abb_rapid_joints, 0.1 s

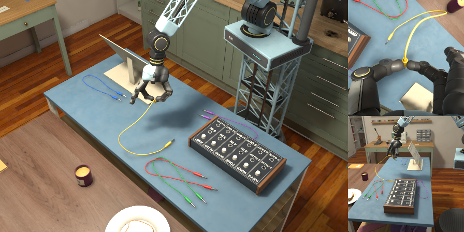R joints -13 32 -8 106 23 32 30, 751 118 218, 20 16 -97, 74 -67 4, 5, tips 0 -17 159, 30 94 177, 0 11 161, -30 94 177. Torso joints 591. Base. Camera 1332 1197 1325, -38 -60 -70, -84 54 0
MoveAbsJ [-13.1,31.5,-8.3,105.9,23.0,32.4,29.8], vmax, fine, tool0;
g_MoveTo 4.5;
Set_thumb [0.0,-16.7,158.9];
Set_index [30.3,94.2,176.8];
Set_middle [0.0,11.2,161.2];
Set_ring [-30.3,93.8,176.9];
Set_torso [591.1];
Set_base [0.0,0.0,0.0];

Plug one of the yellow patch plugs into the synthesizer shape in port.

MoveAbsJ [-16.1,28.1,-6.6,113.0,28.0,24.2,35.0], vmax, fine, tool0;
g_MoveTo 0.0;
Set_thumb [0.0,-6.7,152.9];
Set_index [30.3,90.5,177.5];
Set_middle [0.0,-3.8,151.2];
Set_ring [-30.3,89.9,177.7];
Set_base [0.2,0.0,0.0];
